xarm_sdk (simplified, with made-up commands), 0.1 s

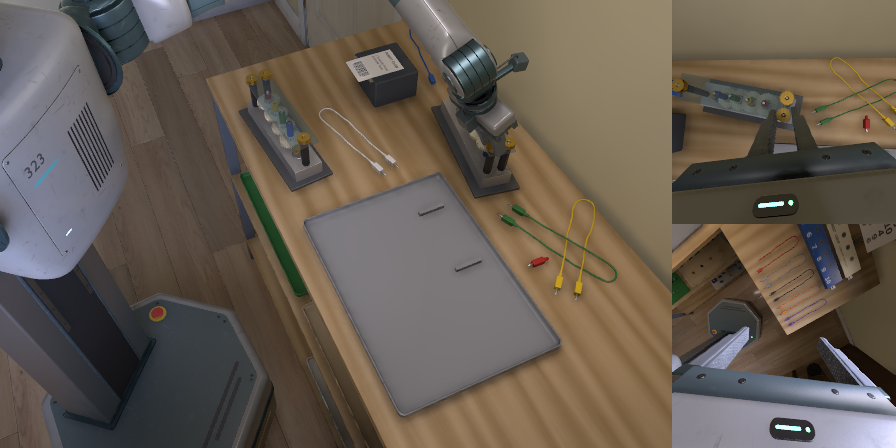R 332 -501 1228, 0 0 -100, 0 -100 0, 128. L 704 435 904, 28 31 -91, 74 -67 0, 27. Base. Camera 644 -458 1789, -17 57 -80, 97 26 -2
right.set_servo_cartesian([332.4, -501.4, 1227.7, -179.9, 0.1, 0.0])
right.set_gripper_position(850)
left.set_servo_cartesian([704.2, 435.0, 904.5, -179.9, -24.8, 48.1])
left.set_gripper_position(180)
base.move(0.0, 0.0, 0.0)

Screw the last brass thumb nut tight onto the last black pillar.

right.set_servo_cartesian([332.3, -501.6, 1227.7, -179.9, 0.1, 0.0])
left.set_servo_cartesian([703.1, 434.0, 904.8, -179.9, -24.7, 48.9])
left.set_gripper_position(179)
base.move(-0.1, 0.1, 0.0)
